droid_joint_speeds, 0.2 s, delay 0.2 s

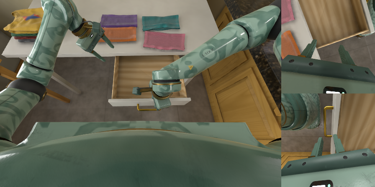R joints 98 19 -118 133 -136 83 -11, 288 -68 825, 2 1 -100, 97 26 2, 32. L joints 49 29 -29 98 111 -127 -38, 514 164 889, 2 -42 -91, -83 50 -25, 68. Torso joints 283. Base. Head 0 69. Camera 145 0 1291, 36 0 -93, 0 -100 0

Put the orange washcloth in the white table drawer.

[0.25, 0.16, -0.01, -0.04, 0.27, -0.15, -0.66, 0.71, 0.21, -0.01, -0.21, -0.16, -0.05, 0.03, 0.73, 0.38, -0.001, 0.000, 0.000, 0.00, 0.00, 0.00]
